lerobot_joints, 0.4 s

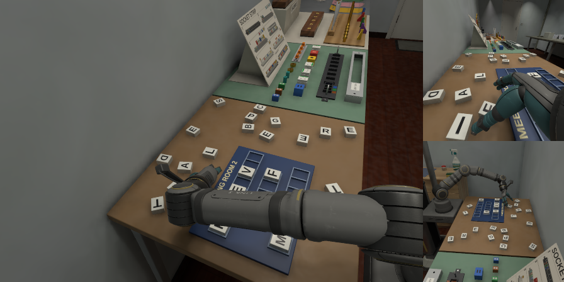R joints -41 53 -39 68 -26 69 157, 617 10 50, 61 -31 -73, -45 -89 0, 81, tips 13 -10 103, 17 89 104, 4 88 105. Torso joints 379. Base. Camera 360 379 556, 37 -67 -65, -90 -43 -6
{"j1.pos": -41.3, "j2.pos": 52.7, "j3.pos": -38.9, "j4.pos": 67.6, "j5.pos": -26.1, "j6.pos": 69.0, "j7.pos": 157.0, "grip.pos": 100, "thumb_x.pos": 12.8, "thumb_y.pos": -10.1, "thumb_z.pos": 103.4, "index_x.pos": 17.3, "index_y.pos": 88.8, "index_z.pos": 104.2, "middle_x.pos": 3.5, "middle_y.pos": 88.1, "middle_z.pos": 105.4, "t1.pos": 379.5, "forward.pos": 0.0, "left.pos": 0.0, "turn_left.pos": 0.0}

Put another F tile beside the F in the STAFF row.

{"j1.pos": -40.7, "j2.pos": 46.0, "j3.pos": -35.8, "j4.pos": 75.7, "j5.pos": -30.3, "j6.pos": 60.8, "j7.pos": 150.0, "grip.pos": 90, "thumb_x.pos": 12.8, "thumb_y.pos": -2.2, "thumb_z.pos": 104.3, "index_x.pos": 17.3, "index_y.pos": 76.8, "index_z.pos": 105.2, "middle_x.pos": 3.4, "middle_y.pos": 81.1, "middle_z.pos": 105.4, "t1.pos": 379.8, "forward.pos": 0.0, "left.pos": 0.1, "turn_left.pos": 0.0}
